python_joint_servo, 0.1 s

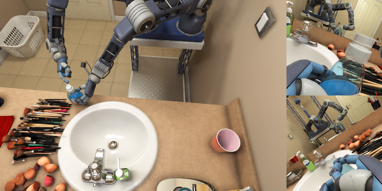R joints 66 64 5 89 76 81 -61, 598 -450 155, 30 95 -12, 94 -31 -12, 0, tips 27 65 79, 25 92 102, 5 33 54, -9 32 49. L joints -47 76 16 73 37 -56 45, 681 -448 72, 42 -84 -34, -89 -45 0, 34, tips 13 -15 104, 18 -62 105, 3 -63 105, -10 -63 102. Torso joints 599. Camera 1031 -72 778, -48 -4 -87, -9 100 0
right.servo_j([1.153, 1.110, 0.090, 1.561, 1.318, 1.420, -1.067])
right.gripper.move(0.000)
right.move_thumb(0.027, 0.065, 0.079)
right.move_index(0.025, 0.092, 0.102)
right.move_middle(0.005, 0.033, 0.054)
right.move_ring(-0.009, 0.032, 0.049)
left.servo_j([-0.828, 1.332, 0.284, 1.275, 0.637, -0.970, 0.791])
left.gripper.move(0.034)
left.move_thumb(0.013, -0.015, 0.104)
left.move_index(0.018, -0.062, 0.105)
left.move_middle(0.003, -0.063, 0.105)
left.move_ring(-0.010, -0.063, 0.102)
torso.move(0.599)

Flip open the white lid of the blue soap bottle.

right.move_index(0.025, 0.093, 0.101)
right.move_middle(0.005, 0.033, 0.053)
left.servo_j([-0.828, 1.341, 0.283, 1.271, 0.634, -0.971, 0.794])
left.gripper.move(0.018)
left.move_thumb(0.017, -0.057, 0.085)
left.move_index(0.017, -0.037, 0.097)
left.move_middle(0.003, -0.049, 0.100)
left.move_ring(-0.010, -0.056, 0.101)
